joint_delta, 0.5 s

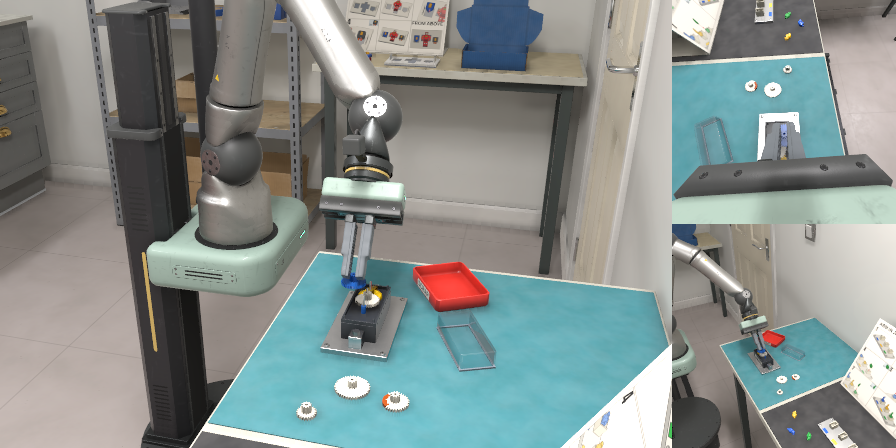R joints 24 10 -13 122 -56 35 -84, 365 -374 900, 1 -64 -76, -100 -3 0, 8. Torso joints 363. Camera 551 -1194 1340, -23 89 -41, 97 25 0

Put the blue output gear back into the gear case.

R491534502475504512528492
